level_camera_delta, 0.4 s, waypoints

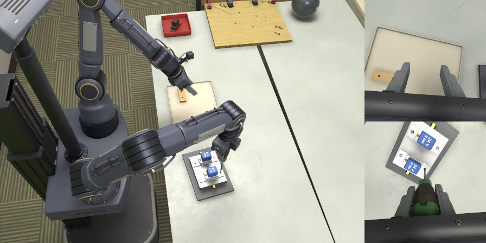R 144 1025 592, 0 100 0, 61 0 79, 32. L 37 1054 922, 54 84 8, 26 -8 -96, 51. Base. Camera 1220, 0 82 58, 100 0 0

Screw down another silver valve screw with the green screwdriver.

R501502499500599500469 L500500500 B500500500
